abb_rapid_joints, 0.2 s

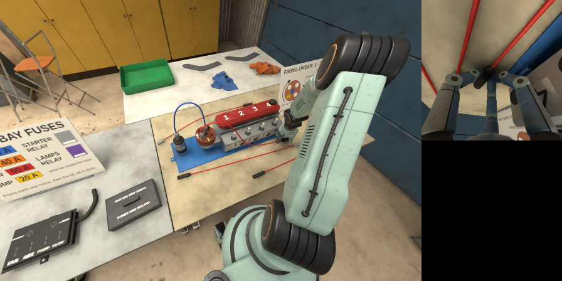R joints 42 38 112 -35 11 -3, 353 -395 22, 10 -32 -94, 99 -8 13, 11, tips 0 -27 150, 6 3 144, -6 3 143. Torso joints 305. Base. Head -20 55. Camera 37 186 697, 54 -20 -82, -34 -94 0
MoveAbsJ [42.3,38.3,111.7,-34.9,10.7,-2.6], vmax, fine, tool0;
g_MoveTo 10.7;
Set_thumb [0.0,-26.6,150.4];
Set_index [5.8,3.5,143.5];
Set_middle [-5.8,3.1,143.2];
Set_torso [305.2];
Set_base [0.0,0.0,0.0];
Set_head [-20.0,54.9];

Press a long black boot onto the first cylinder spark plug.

MoveAbsJ [42.4,38.5,111.8,-35.1,10.3,-2.4], vmax, fine, tool0;
g_MoveTo 0.0;
Set_thumb [0.0,-2.6,142.3];
Set_index [-2.0,-1.0,138.3];
Set_middle [1.6,-1.0,138.3];
Set_base [-0.2,-0.1,0.0];
